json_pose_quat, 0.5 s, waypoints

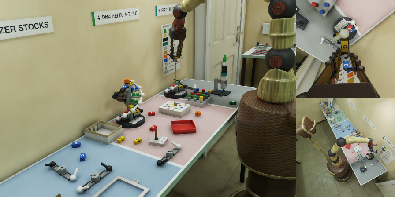R 559 -342 266, 16 -31 -94, 89 46 0, 28. Base. Camera 322 1284 603, 24 -91 -35, -97 -23 -5
{"arm": {"position": [0.559, -0.342, 0.266], "rotation": [0.149, 0.513, 0.840, -0.092], "gripper": 0.028}, "base": [0.000, 0.000, 0.000]}

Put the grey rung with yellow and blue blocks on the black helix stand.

{"arm": {"position": [0.559, -0.342, 0.171], "rotation": [0.150, 0.513, 0.840, -0.091], "gripper": 0.018}}
